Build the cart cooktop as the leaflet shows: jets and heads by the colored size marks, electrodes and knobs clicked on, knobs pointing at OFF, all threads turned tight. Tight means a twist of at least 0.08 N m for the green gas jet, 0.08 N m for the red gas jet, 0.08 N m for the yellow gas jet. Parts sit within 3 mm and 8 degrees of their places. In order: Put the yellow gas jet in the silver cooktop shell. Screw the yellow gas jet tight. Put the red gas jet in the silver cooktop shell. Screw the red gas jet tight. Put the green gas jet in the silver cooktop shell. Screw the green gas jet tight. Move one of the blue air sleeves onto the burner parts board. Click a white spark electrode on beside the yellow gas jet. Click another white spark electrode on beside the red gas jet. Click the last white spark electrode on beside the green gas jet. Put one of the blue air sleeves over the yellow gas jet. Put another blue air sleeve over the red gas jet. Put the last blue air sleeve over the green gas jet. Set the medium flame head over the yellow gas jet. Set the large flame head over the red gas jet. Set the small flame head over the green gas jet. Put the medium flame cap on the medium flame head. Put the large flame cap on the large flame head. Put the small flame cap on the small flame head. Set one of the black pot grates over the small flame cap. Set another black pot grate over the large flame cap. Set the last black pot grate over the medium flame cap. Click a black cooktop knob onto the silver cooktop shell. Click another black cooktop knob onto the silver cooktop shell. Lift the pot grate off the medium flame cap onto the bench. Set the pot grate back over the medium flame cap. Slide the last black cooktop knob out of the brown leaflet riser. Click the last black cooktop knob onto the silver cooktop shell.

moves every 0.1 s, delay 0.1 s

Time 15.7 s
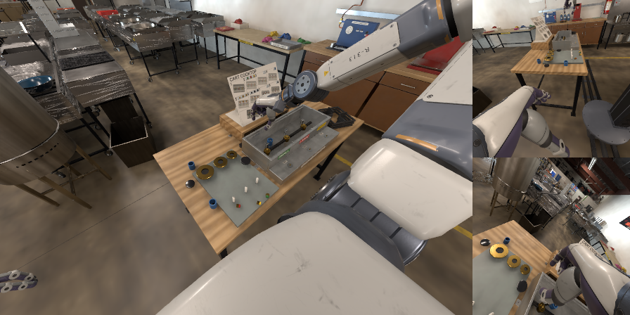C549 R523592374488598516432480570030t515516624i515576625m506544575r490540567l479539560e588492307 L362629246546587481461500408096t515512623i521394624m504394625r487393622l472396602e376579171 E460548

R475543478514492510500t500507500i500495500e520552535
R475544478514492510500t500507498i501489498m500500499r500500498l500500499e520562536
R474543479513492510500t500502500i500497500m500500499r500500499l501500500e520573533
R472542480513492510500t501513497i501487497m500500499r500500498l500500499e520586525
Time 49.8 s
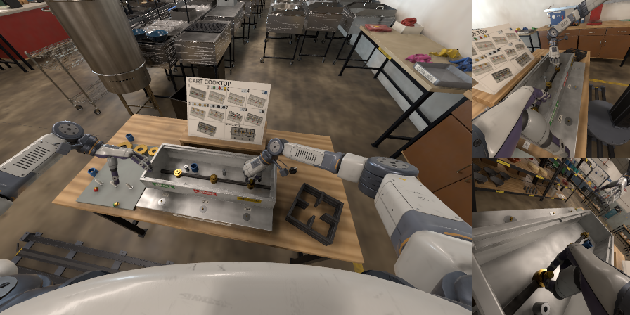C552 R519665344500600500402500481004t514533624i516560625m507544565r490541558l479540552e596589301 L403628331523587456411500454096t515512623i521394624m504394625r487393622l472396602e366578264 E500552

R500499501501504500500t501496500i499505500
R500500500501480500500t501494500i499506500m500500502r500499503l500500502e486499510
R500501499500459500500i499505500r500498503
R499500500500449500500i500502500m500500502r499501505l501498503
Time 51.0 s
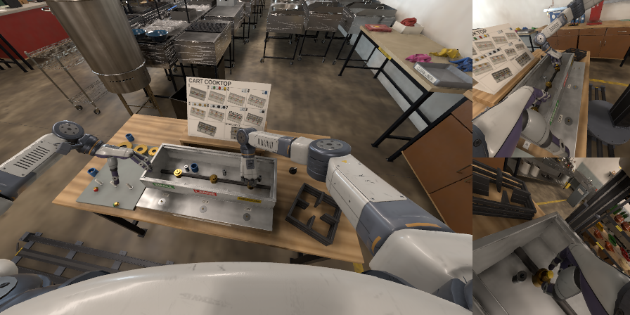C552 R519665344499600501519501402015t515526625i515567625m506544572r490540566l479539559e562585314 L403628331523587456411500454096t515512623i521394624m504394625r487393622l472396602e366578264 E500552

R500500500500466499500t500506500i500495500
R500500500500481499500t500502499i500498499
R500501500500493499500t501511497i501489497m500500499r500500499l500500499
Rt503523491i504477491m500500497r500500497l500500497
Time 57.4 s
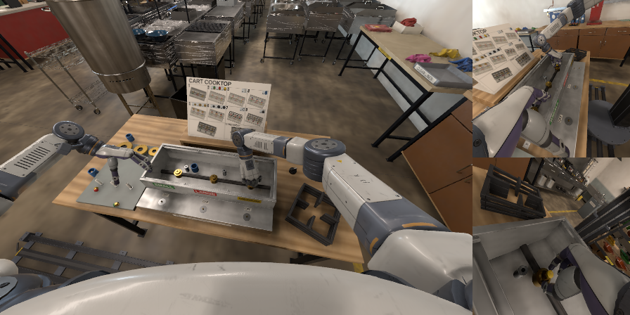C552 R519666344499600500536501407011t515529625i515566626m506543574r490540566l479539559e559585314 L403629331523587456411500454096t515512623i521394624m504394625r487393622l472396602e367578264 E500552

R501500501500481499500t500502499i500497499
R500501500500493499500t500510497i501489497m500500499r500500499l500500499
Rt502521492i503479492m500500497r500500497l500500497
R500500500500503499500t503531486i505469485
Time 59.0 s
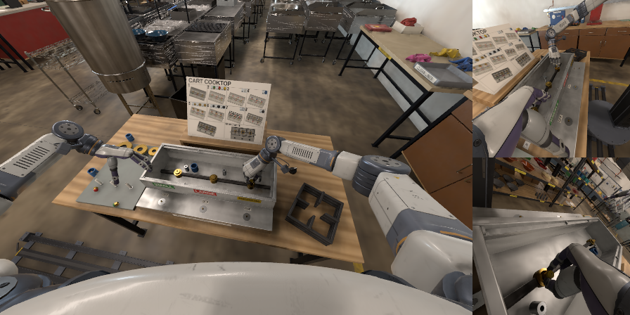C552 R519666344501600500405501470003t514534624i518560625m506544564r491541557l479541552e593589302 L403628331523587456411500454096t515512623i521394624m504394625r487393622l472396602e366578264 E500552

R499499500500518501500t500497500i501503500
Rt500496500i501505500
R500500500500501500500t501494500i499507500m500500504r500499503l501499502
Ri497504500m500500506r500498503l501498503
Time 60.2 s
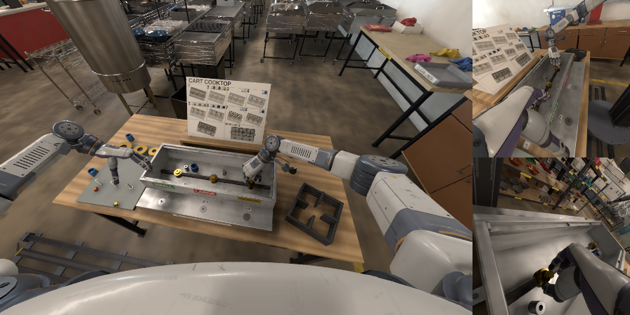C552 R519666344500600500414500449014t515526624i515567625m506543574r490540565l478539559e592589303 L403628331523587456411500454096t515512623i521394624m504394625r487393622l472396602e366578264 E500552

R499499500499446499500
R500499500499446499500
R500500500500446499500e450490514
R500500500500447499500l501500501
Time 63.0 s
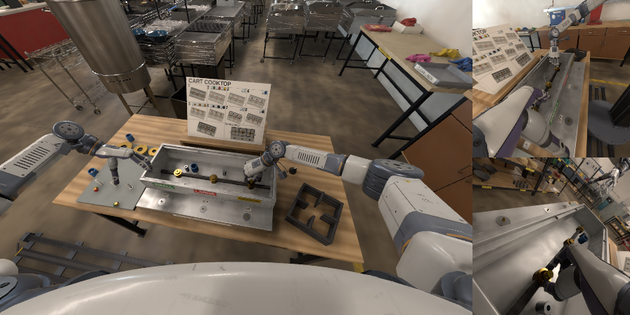C552 R519666344500600500402500482011t515529624i516565625m507543568r490540561l478539555e598589299 L403628331523587456411500454096t515512623i521394624m504394625r487393622l472396602e366578264 E500552

R499500500500448500500i499501500m500500504r500500502
R499500500500447500500r500500502l500500502e450495523
R499500500500446500500m499500502r500500502
R500499500500446499500r500500502
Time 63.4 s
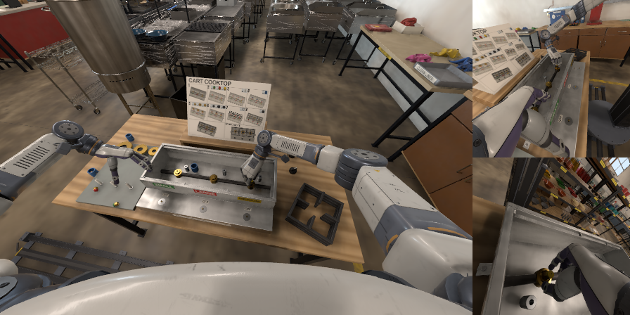C552 R519666344500600501439500421014t514526625i515567625m507543573r490540563l478539558e582588308 L403628331523587456411500454096t515512623i521394624m504394625r487393622l472396602e366578264 E500552

R500500499500446499500l501500501
R500499500500446499500r500500502e455490511
R500500500500447499500
R500499501500452498500t501506500i500495500
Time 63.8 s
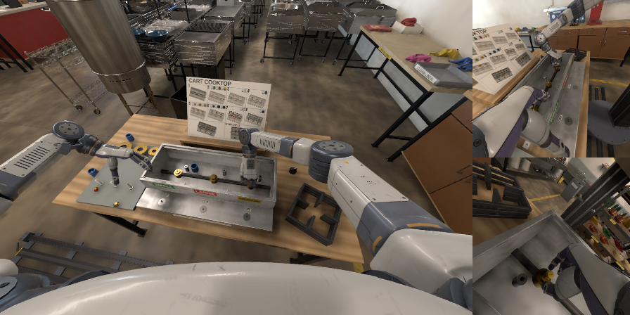C552 R519666344499600500510501401014t514526625i515567625m506543574r491540566l479539559e563586313 L403628331523587456411500454096t515512623i521394624m504394625r487393622l472396602e366578264 E500552

R500500500500461498500
R500500500500473499500t500506500i500495500
R500501500500487500500t500501500i500499500
R501501500t501510497i502489497m500501499r500501499l500500499
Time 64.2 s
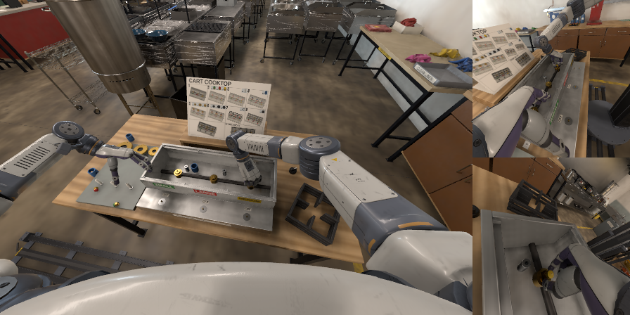C552 R519666344500600500556500417007t515532625i515563626m506543574r490540566l479539559e556583315 L403628331523587456411500454096t515512623i521394624m504394625r487393622l472396602e367578264 E500552

Rt503523491i504477491m500500497r500500497l500500498
R500500500500512499500t504532485i506468484l500500497
R500500500500532500500i505471485m500500497r500500497e507503500
R501500500500547500500i505470485m500500497r500500497l501501498
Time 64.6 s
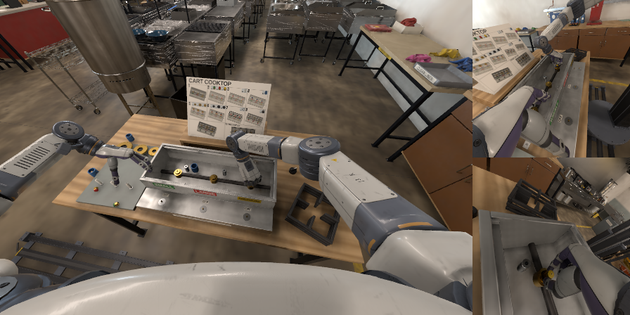C552 R519666344501600500547500412002t515535624i516560625m506543571r491540563l479539557e555584315 L403628331523587456411500454096t515512623i521394624m504394625r487393622l472396602e367578264 E500552

R500500500500552500500m500500497l501501498
R500500500500553501500t503528487i505472487m500500497r500500497l501501498
R500500500500553501500t503527488i505474488m500500497l500500498e545507491
R500500500500553501500t502525490i504476490m500500497r499500497l500500498
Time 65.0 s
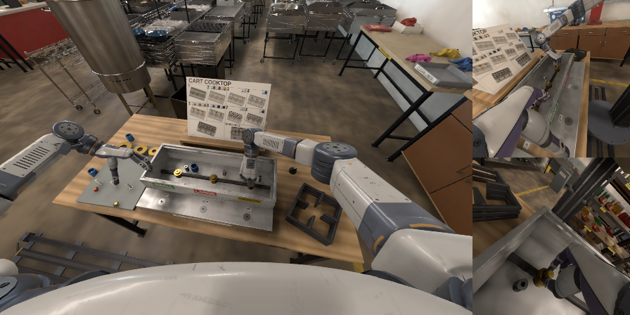C552 R519666344501600500485500401002t516535624i516560625m506544568r491540561l479540555e565587313 L403628331523587456411500454096t515512623i521394624m504394625r487393622l472396602e366578264 E500552

R500500500500553500500t502523491i503477490m500500497l500500498
R500500500501553500500t502521492i503478491m500500497r500501498l500500498e552504479
R500500499501552500500t503520492i499480491m500501498l500501498
R500499498501548501500t504510497i494489495m500501500l500500499
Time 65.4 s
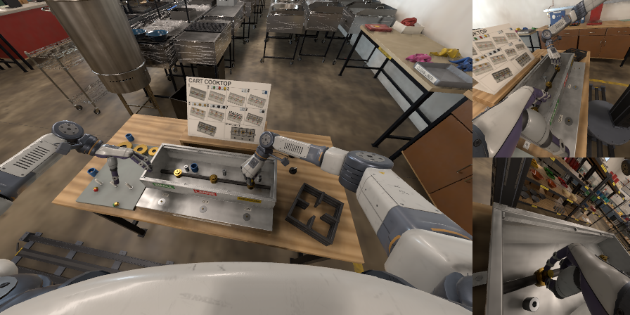C552 R519666344502600500416501446001t511535623i522559625m506544564r490540558l479540552e585589306 L403628331523587456411500454096t515512623i521394624m504394625r487393622l472396602e366578264 E500552

R499499501501539502500t503500500i502500500m500500502r500499501l500500501e532497484
R499499501500526502500t502498500i503502500
R499499501500512501500t502497500i502504500m500499501
Rt501494500i500506500m500499502r500500502l500500502
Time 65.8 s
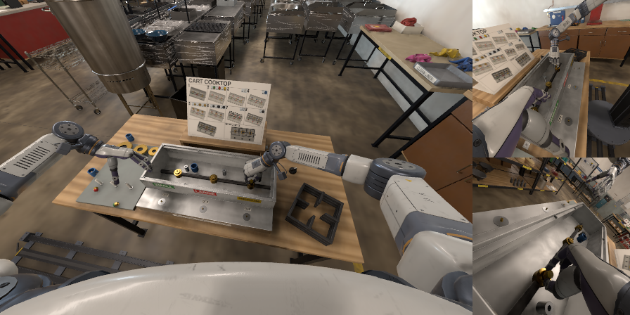C552 R519666344500600500401500490005t514532624i520561625m506544565r491540558l478540552e599588299 L403628331523587456411500454096t515512623i521394624m504394625r487393622l472396602e366578264 E500552

R500500499t501494500i497506500m500499505r500500503
Ri497503500m500500506r500500503l501498503
Rt501498500i497501500m500501506l501498503
Ri497500500r500500502l501498503
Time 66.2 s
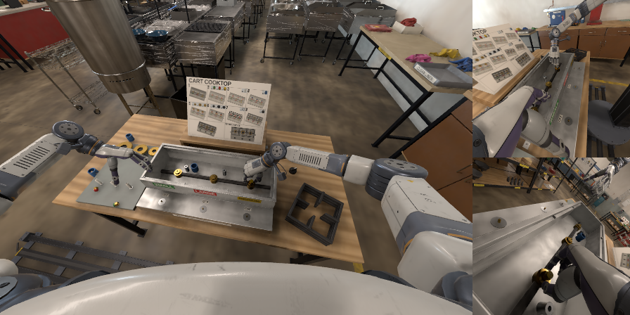C552 R519666344500600500400500493014t515526624i518567625m506543571r491540561l479539555e600588299 L403628331523587456411500454096t515512623i521394624m504394625r487393622l472396602e366578264 E500552

R501501500r500500502l500500502
Rm500500501r500500502l500500502
Rm500500501r500500502
Ri499500500
Rr499500502l500501501
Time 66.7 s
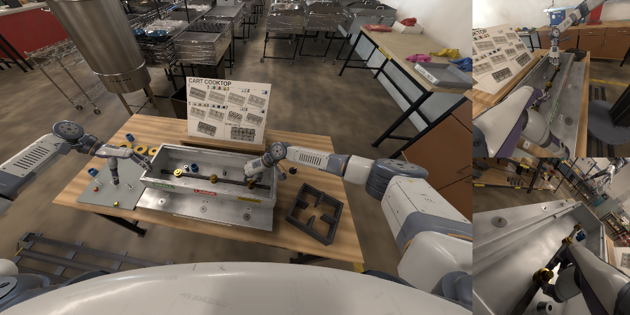C552 R519666344500600500400500493015t515526624i516567625m506544574r491539564l479538558e600588299 L403628331523587456411500454096t515512623i521394624m504394625r487393622l472396602e366578264 E500552

R500501500500496499500r499501501
R500501500500479499500
R500500500500460500500
R499499501500449500500
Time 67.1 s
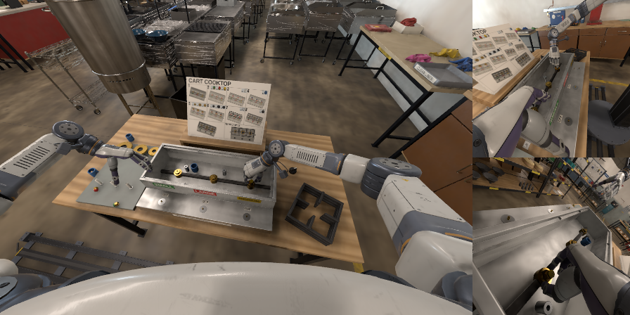C552 R519666344501600500404501474015t515526624i515568625m506544574r490540566l479539559e597589300 L403628331523587456411500454096t515512623i521394624m504394625r487393622l472396602e366578264 E500552

R499499501499447500500e451496524
R499499501499447500500
R499499500500447499500
R500499499500447499500e449492515
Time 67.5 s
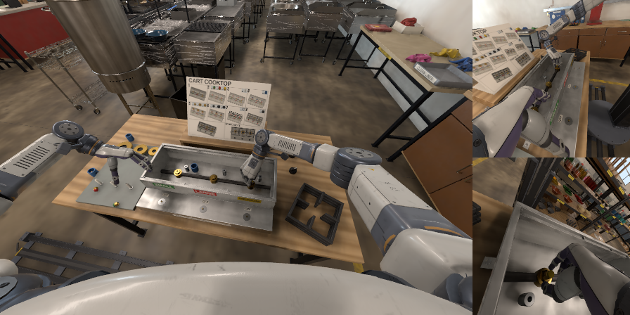C552 R520666344500600500439500420015t515526624i515568625m506544574r490540566l479539559e579588309 L403628331523587456411500454096t515512623i521394624m504394625r487393622l472396602e366578264 E500552

R500499500500446499500
R500500501500447499500
R500500500500448499500t499504500i500496500e468491507
R500500500500456499500
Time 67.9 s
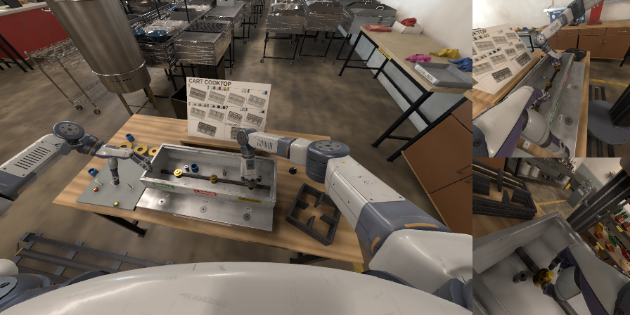C552 R519666344499600500519500402015t515526624i515568625m506544574r490540566l479539559e561586313 L403629331523587456411500454096t515512623i521394624m504394625r487393622l472396602e367578264 E500552

R500500500500467499500i500496500
R500501500500482499500t500503500i500496500
R501500500500493499500t500503500i500496500
Ri500496500
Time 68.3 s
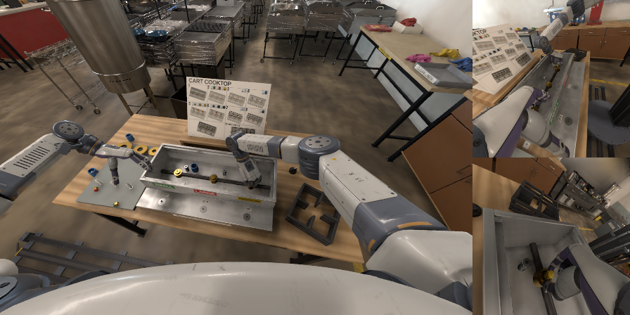C552 R519666344500600500556500417009t515530624i515564625m506544574r490540566l479539559e555583315 L403628331523587456411500454096t515512623i521394624m504394625r487393622l472396602e366578264 E500552

R500500500500504500500t500499500i500499500
R500501500500521500500t501512497i502487496m500500499r500500499l500500499
R500501500500540500500t503522492i504477490m500500497r500500497l500500497
R500500501500551500500t502519494i503480492l501500497e523507496
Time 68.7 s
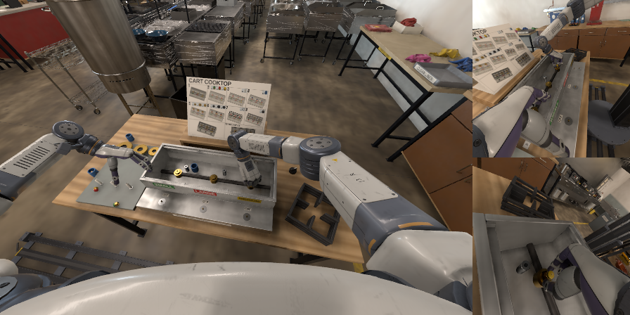C552 R519666344500600500540500408006t514532624i515561625m506544574r490540565l479539559e556584315 L403628331523587456411500454096t515512623i521394624m504394625r487393622l472396602e367578264 E500552

R500500501500553500500t503520493i504480492m500500497r500500497
R500500501500553501500t503521492i504478491m500500497r500500497l501501498
R500500501501553501500t506524491i505476490m500500497l501500498e548506489
R500500501501553501500t506526489i504473487m500500497r500500497l500500498
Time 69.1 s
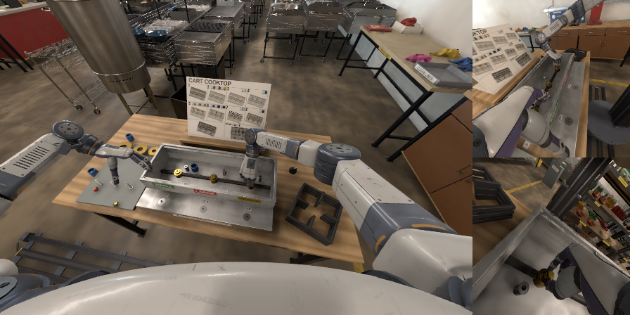C552 R519666344501600500466500406003t512534623i516560625m506544570r490540561l479540556e568587312 L403628331523587456411500454096t515512623i521394624m504394625r487393622l472396602e366578264 E500552

R500500501501553500500t507528488i506471486m500500497r500501497l500500498
R501500501500553501500m500500497l500500498e551503479
R501500501501551501500t506521492i504479491r500500498
R501499501501544501500t502507498i501493498m500500501r500499501l500500501
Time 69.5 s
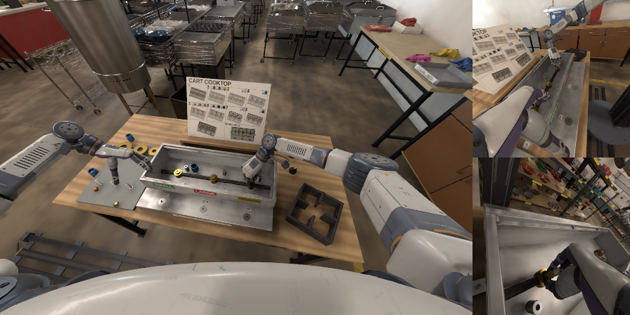C552 R519666344501600499411500454003t513534623i516559625m506544566r490541558l479540553e588589305 L403628331523587456411500454096t515512623i521394624m504394625r487393622l472396602e366578264 E500552

R501499500501533501500t500499500i499501500m500500502
R500499499501518501500t501496500i496503499
R500499500501504500500t501494500i498504500
R500500501500480500500
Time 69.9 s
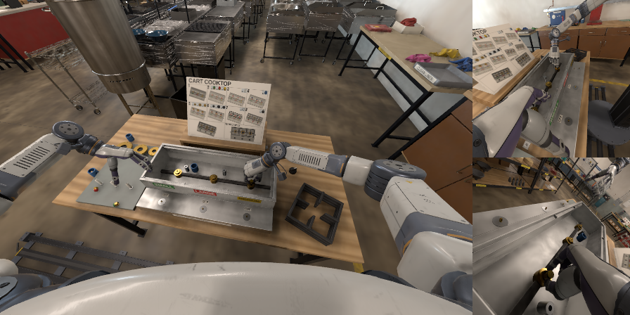C552 R519666344500600500400500492007t512532623i517562625m506544568r490540560l478540554e599589299 L403628331523587456411500454096t515512623i521394624m504394625r487393622l472396602e366578264 E500552

R500500501500459500500t500497500i498502500e469501518
R499500500500449500500i499501500
R499500500500447500500
R499500499499447499500e448494522
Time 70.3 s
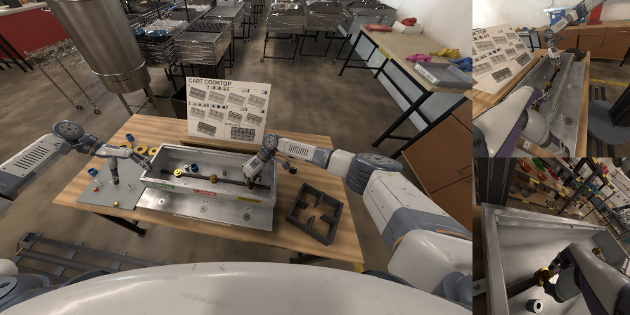C552 R519666344500600501419500441012t513528623i515565625m506544568r490540560l478540554e589589304 L403628331523587456411500454096t515512623i521394624m504394625r487393622l472396602e366578264 E500552

R499500499500446499500
R499499500500446499500t501499501i500501500m500500502r500500502l500500502
R500500500500446499500m500499504
R500500500500446499500t502499501m500499505e459490508
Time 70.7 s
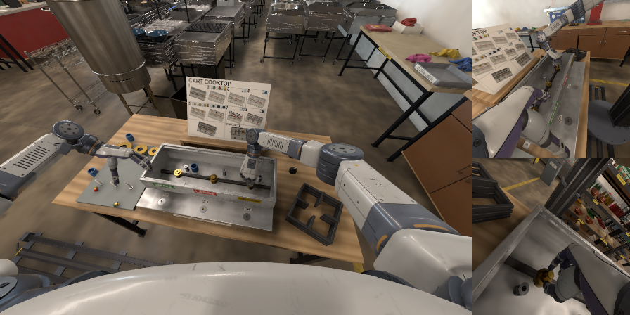C552 R519666344499600500482500402013t513528624i515566625m506544569r490540561l478540555e569587312 L403628331523587456411500454096t515512623i521394624m504394625r487393622l472396602e366578264 E500552

R500500500500448499500t502504500i500496500m500500505r500500505l501499504
R500499501500456499500t501505500
R500500500500467499500i500495500
R501501500500481499500t500503500i500496500
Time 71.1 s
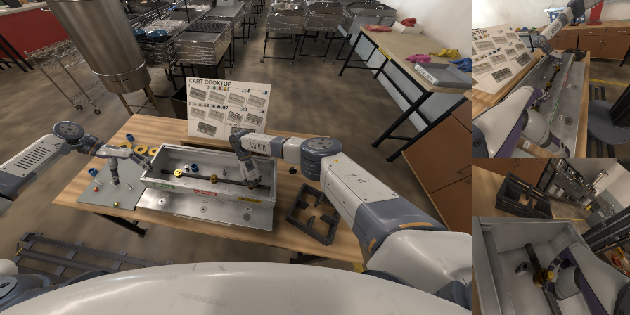C552 R519666344499600500547500412008t515531624i516563625m507544574r490540565l479539559e557584314 L403629331523587456411500454096t515512623i521394624m504394625r487393622l472396602e367578264 E500552

R501501500500493499500i500497499
Rt501513496i502486495m500500498r500501498l500501498
R500500500500503500500t504526490i505475489m500500497r500500497l501500497
R500500500500521500500t504531486i506470485l501500497
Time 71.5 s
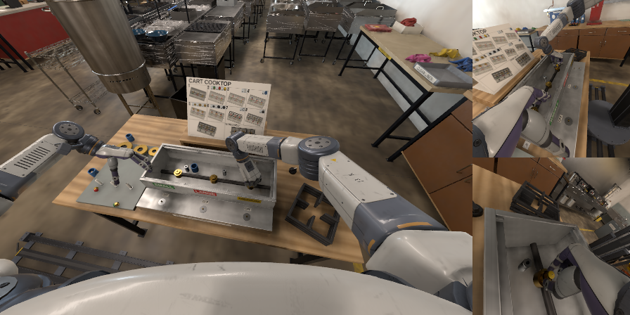C552 R519667344500600500556500417004t515533624i516560625m507544573r490540565l479539559e555584315 L403629331523587456411500454096t515512623i521394624m504394625r487393622l472396602e366578264 E500552

R500500500500541500500m500500497r500500497l501500497e513505498
R500500500500551500500t504531486i506470485m500500497r500500497
R500500500500552500500t504529487i505471486m500500497l500500498
R500500500500553500500t504527489i505473488m500500497r500500497l500500498e541507492
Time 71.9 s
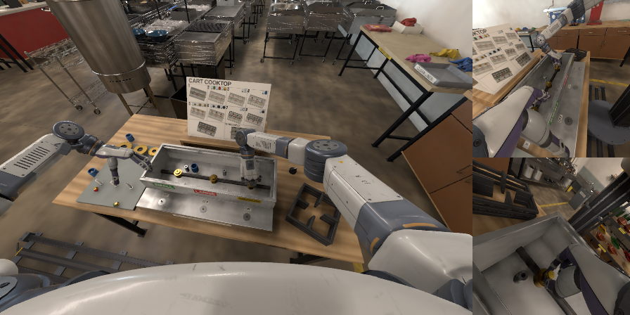C552 R519667344501600500504500400003t514534624i516559625m507544570r490540561l479539555e560585314 L403628331523587456411500454096t515512623i521394624m504394625r487393622l472396602e366578264 E500552

R500500500501553501500t504524490i504476489m500500497l500500498
R500500500501553501500t505521492i503479491m500500497r500501497l500501498
R500500501500552501500t504517494i503482493m500500497l500501498e551504482
R501500500500553500500t503515495i500485494m500500497
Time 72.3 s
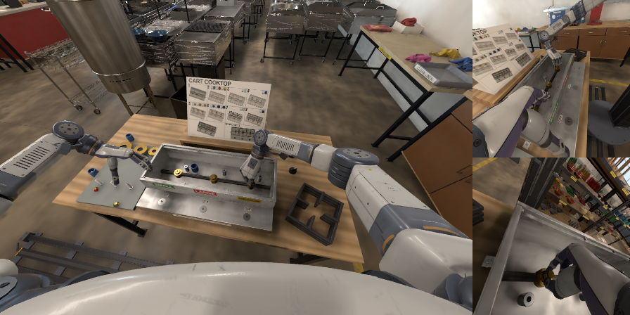C552 R519666344501600500434501425003t514534624i521559625m507544566r490540558l479540553e578589309 L403628331523587456411500454096t515512623i521394624m504394625r487393622l472396602e366578264 E500552

R501500499500551500500t503510497i496488496
R501500500501544501500t502504499i501496499m500500501
R500499501501534501500t500499500i505500500r500500501l500500501e527496486
R500499500501518501500t500497500i505502500m500500502
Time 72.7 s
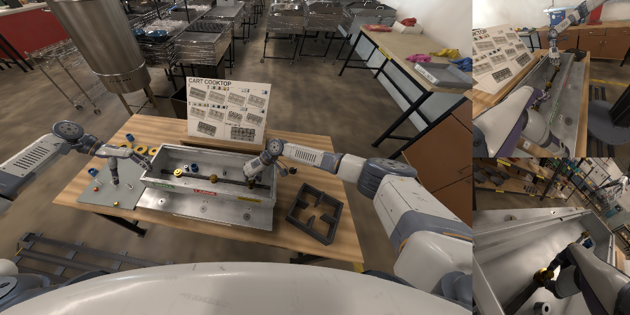C552 R519666344501600499403501476004t514534624i517560626m507544564r491541557l479540552e596589301 L403628331523587456411500454096t515512623i521394624m504394625r487393622l472396602e366578264 E500552

Rt500495500i503504500
R500501499500501500500t501493500i499507500m500499504r500500503l500500502
Rt501495500i497505500m500500506r500499504l500500503
Ri495503500m500500506l500499503
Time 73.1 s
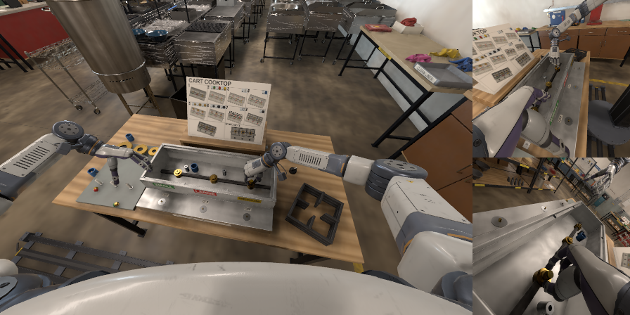C552 R519666344500600500400500492011t514529624i522565626m507544567r491540559l478540553e600588298 L403628331523587456411500454096t515512623i521394624m504394625r487393622l472396602e366578264 E500552

R500500500500496500500m500500504l500500502
R500500501500479500500i497500500m500500503r500500502l500500502
R500500501500460499500i497500500
R499500500500449500500i498500500r500500502l500500502e458499522
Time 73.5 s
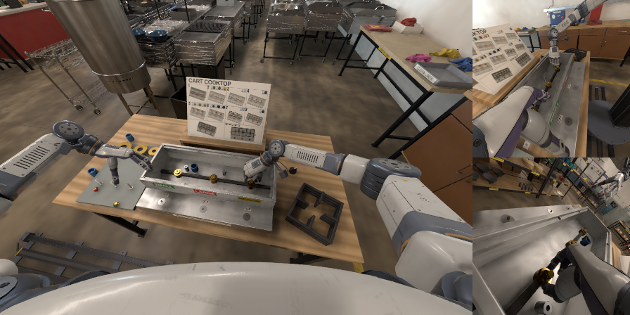C552 R519666344500600500403500474015t515526624i517568626m507544573r491540563l478540557e597589300 L403628331523587456411500454096t515512623i521394624m504394625r487393622l472396602e366578264 E500552

R499500500500447500500r499501503l501499503
R499499501500446500500l501499502
R500500500500447499500
R500499500500447499500e449490516
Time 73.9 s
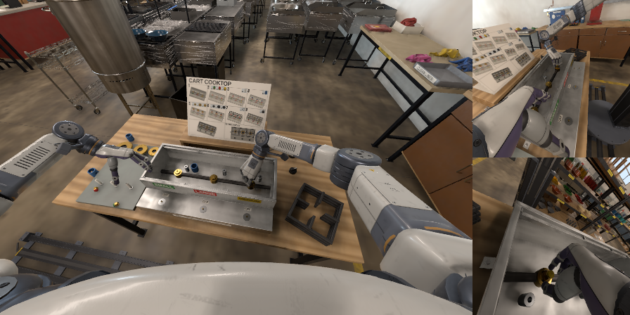C552 R519666344499600501447500415015t515526624i515568626m507544574r490540566l479539559e579589308 L403628331523587456411500454096t515512623i521394624m504394625r487393622l472396602e366578264 E500552

R500500500500447498500
R500499501500446499500
R500500500500448499500t500503501i500494500
R501499500500456499500e479492505
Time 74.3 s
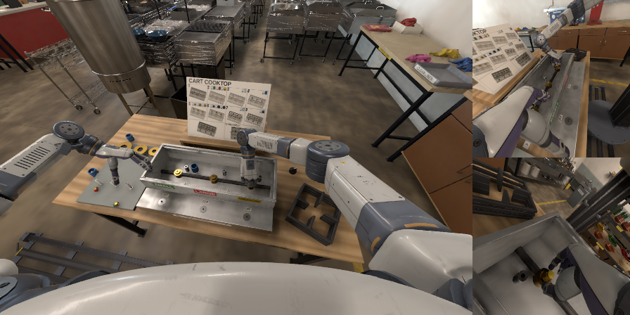C552 R519667344499600500510500401015t515526624i515568626m507544574r490540566l479539560e561586313 L403629331523587456411500454096t515512623i521394624m504394625r487393622l472396602e367578264 E500552

R501500500500466498500t500504501i500494500
R501500501500481499500t500505500i500496500
R500501500t500502499i500497499
Rt501508497i502490497m500500499r500500499l500500499
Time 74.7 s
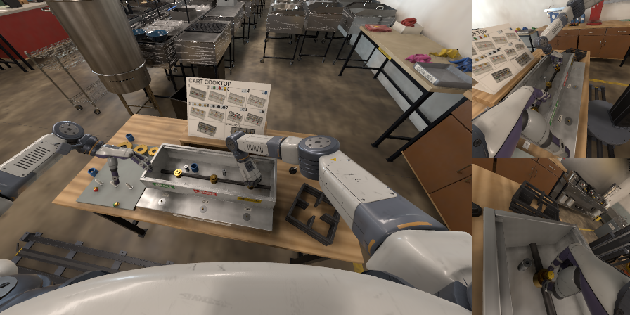C552 R519666344500600500557500418008t515531625i515562626m507544574r490540566l479539559e555583315 L403628331523587456411500454096t515512623i521394624m504394625r487393622l472396602e366578264 E500552

Rt501510497i502487496m500500497r500500497l500500497
Ri502489496l501500497
Rt501513496i502486495m500500497r500500497
Rt501514496m500500497r500500497l501501498
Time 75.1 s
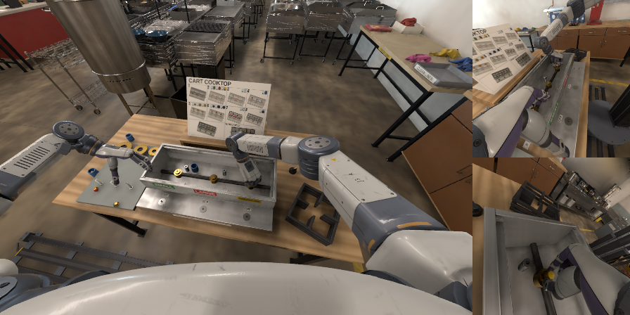C552 R519667344500600500557500418006t515532624i516560625m507544571r490540563l479539557e555583315 L403628331523587456411500454096t515512623i521394624m504394625r487393622l472396602e366578264 E500552

Rt502515495i503485495m500500497l501500498
R499499501t502514496m500500497r500500497l500500498
Ri502486495m500500497r500500497l500500498
Rt502512497i501487496m500500497l500500498
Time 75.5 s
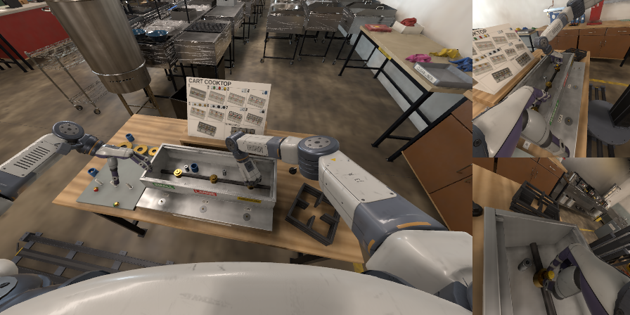C552 R519666344500600500556500417005t515533624i517560625m507544568r490540560l479540555e555583315 L403628331523587456411500454096t515512623i521394624m504394625r487393622l472396602e366578264 E500552

Rt502513496i502484494m500500497r500501497l500501498
Rt502515495i503482494m500500497l500501498
Rt501509497i501488496m500500497
R499499500500509500500t502513496i502484494m500501498r500501499l500501499
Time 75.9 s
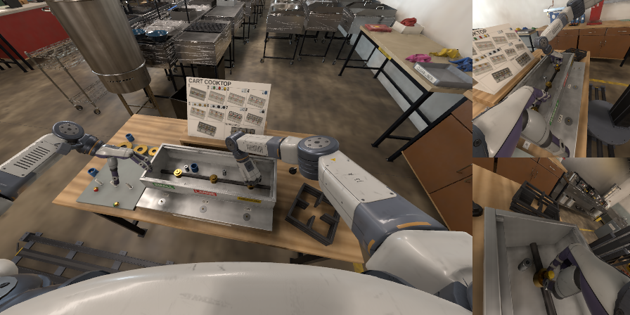C552 R519666344500600500556500417005t515533624i516560626m507544564r490541557l478541552e555583315 L403628331523587456411500454096t515512623i521394624m504394625r487393622l472396602e366578264 E500552

R499500500500526500500t502519493i503478491
R499500501500538500500t503523491i505475489r500502499
R500499501500543500500t503526489i506472487e520504498
R500499501501539500500t503529487i507469484
